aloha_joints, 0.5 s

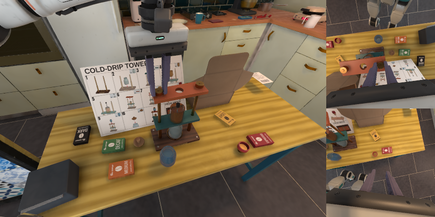R joints 149 80 -116 126 -70 101 43, 344 -339 294, 21 2 -98, 7 -100 0, 39. L joints 110 21 -89 86 -71 100 -88, 458 68 277, -1 0 -100, -42 91 0, 25. Torso joints 332. Base. Head 8 46. Camera 150 11 522, 69 10 -72, 14 -99 0
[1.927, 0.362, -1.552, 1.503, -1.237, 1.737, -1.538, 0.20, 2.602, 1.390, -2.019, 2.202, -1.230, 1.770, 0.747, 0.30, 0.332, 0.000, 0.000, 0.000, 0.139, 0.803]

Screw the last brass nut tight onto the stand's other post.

[1.876, 0.361, -1.488, 1.499, -1.278, 1.779, -2.165, 0.12, 2.601, 1.391, -2.020, 2.203, -1.231, 1.768, 0.747, 0.30, 0.332, 0.000, 0.000, 0.000, 0.137, 0.803]
